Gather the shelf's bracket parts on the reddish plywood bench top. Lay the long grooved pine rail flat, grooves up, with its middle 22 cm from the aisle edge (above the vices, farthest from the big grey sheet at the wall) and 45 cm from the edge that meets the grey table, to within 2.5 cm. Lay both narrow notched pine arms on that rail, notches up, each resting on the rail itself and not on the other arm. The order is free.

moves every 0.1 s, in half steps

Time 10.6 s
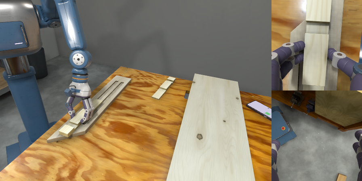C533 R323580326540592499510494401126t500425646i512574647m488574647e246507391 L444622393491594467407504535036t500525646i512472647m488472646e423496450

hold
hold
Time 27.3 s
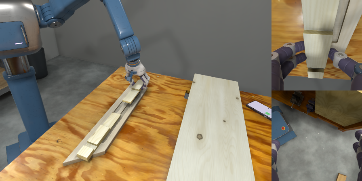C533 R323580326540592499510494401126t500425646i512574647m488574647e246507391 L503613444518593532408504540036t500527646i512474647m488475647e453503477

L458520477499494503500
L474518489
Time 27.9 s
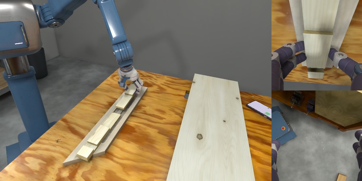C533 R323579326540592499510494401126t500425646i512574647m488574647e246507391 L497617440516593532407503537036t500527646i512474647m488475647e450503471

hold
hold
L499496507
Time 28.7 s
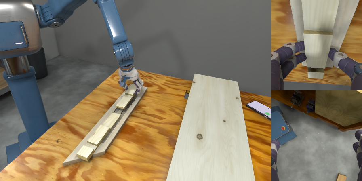C533 R323580326540592499510494401126t500425646i512574647m488574647e246507391 L497617441516593532407503537036t500527646i512474647m488475647e451503472

L495520507
L496520509
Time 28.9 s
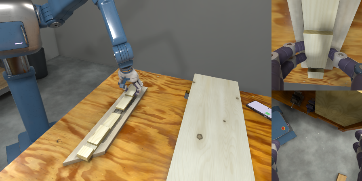C533 R323580326540592499510494401126t500425646i512574647m488574647e246507391 L497619441516593532407503537036t500527646i512474647m488475647e451505470

L496516509
L498512508
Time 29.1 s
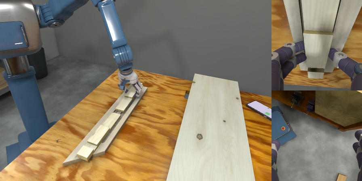C533 R323580326540592499510494401126t500425646i512574647m488574647e246507391 L497621441516593532407503537036t500527646i512474647m488475647e451506470

L498506508
L498500508
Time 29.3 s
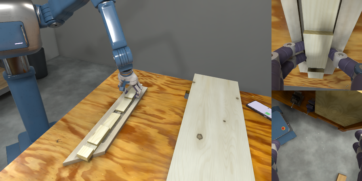C533 R323579326540592499510494401126t500425646i512574647m488574647e246507391 L497622441516593532407503537036t500527646i512475647m488475647e451506469

hold
L499500507
hold
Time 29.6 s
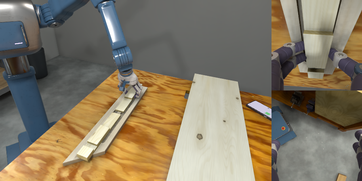C533 R323580326540592499510494401126t500425646i512574647m488574647e246507391 L497622441516593532407503537036t500527646i512475647m488475647e452507469

Lt500489497i500508498m500509498
Lt500496499i500503499m500503499
L499498507t500501500i500499500m500499500
Lt500503500i500497500m500497500
L499496507t500505500i500495500m500495500
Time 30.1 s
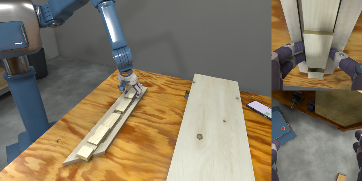C533 R323580326540592499510494401126t500425646i512574647m488574647e246507391 L497622441516593532407503537039t500529646i512473647m488473647e451507469

L499488507t500517500i500482500m500483500
L498476508t500527500i500468499m500473500
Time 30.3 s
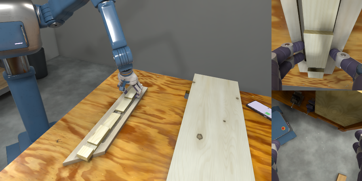C533 R323580326540592499510494401126t500425646i512574647m488574647e246507391 L497622441516593532407503537049t500534646i512468647m488468647e451506470

L496462509i500473500m500476500
L491450512i500485499
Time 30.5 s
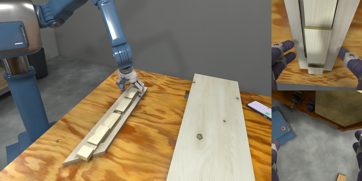C533 R323580326540592499510494401126t500425646i512574647m488574647e246507391 L497619441516593532407503537079t500548646i512452647m488454647e451504471

L478434519i500497499
L468424524502500499500t500501500i500501500
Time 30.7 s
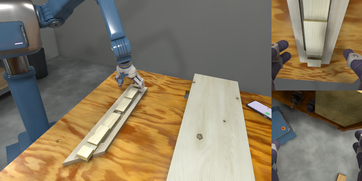C533 R323580326540592499510494401126t500425646i512574647m488574647e246507391 L494612442516593532407503538095t500557646i512444646m488445647e449499475

L461426528502500499500
L461434528
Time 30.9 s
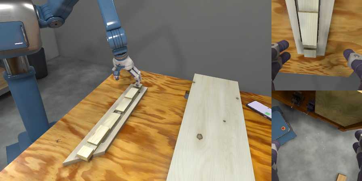C533 R323580326540592499510494401126t500425646i512574647m488574647e246507391 L490604444517593532408504538095t500557646i512444646m488444647e446493480

L470448524
L478462519
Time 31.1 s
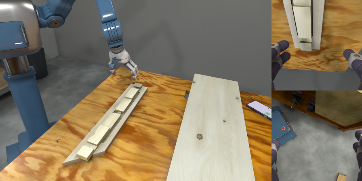C533 R323579326540592499510494401126t500425646i512574647m488574647e246507391 L487598446517593532408504538095t500557646i512444647m488444647e444489485

L489480513
hold
